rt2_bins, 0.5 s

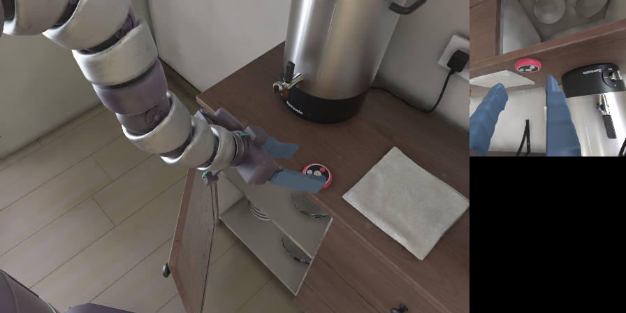R 518 -474 872, 53 -60 -61, 74 68 -3, 85. Camera 9 -445 1553, 57 11 -82, 20 -98 1

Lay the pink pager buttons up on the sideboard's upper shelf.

0 144 102 115 129 127 131 61
